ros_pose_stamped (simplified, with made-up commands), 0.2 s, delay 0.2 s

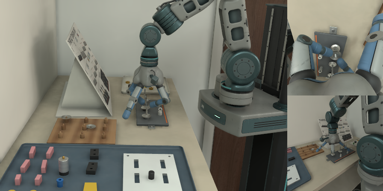R 423 33 44, 0 0 -100, 58 -82 0, 22, tips 0 -21 127, 123 0 139, 0 21 127, -125 0 137. Base. Camera 872 1170 504, -34 -89 -32, -94 34 4
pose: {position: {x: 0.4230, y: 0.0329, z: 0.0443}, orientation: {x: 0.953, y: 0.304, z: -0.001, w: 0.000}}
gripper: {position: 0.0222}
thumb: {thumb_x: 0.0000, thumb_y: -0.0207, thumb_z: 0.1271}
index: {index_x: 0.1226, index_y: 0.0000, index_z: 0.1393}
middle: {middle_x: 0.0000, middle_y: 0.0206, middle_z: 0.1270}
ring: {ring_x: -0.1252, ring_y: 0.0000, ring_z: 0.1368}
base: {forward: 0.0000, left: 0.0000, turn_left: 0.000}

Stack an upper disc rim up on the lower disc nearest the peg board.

pose: {position: {x: 0.4228, y: 0.0332, z: 0.0357}, orientation: {x: 0.953, y: 0.304, z: -0.001, w: 0.001}}
gripper: {position: 0.0076}
thumb: {thumb_x: 0.0000, thumb_y: -0.0179, thumb_z: 0.1252}
index: {index_x: 0.1226, index_y: 0.0000, index_z: 0.1392}
middle: {middle_x: 0.0000, middle_y: 0.0158, middle_z: 0.1236}
ring: {ring_x: -0.1255, ring_y: 0.0000, ring_z: 0.1365}
base: {forward: 0.0001, left: 0.0000, turn_left: 0.000}
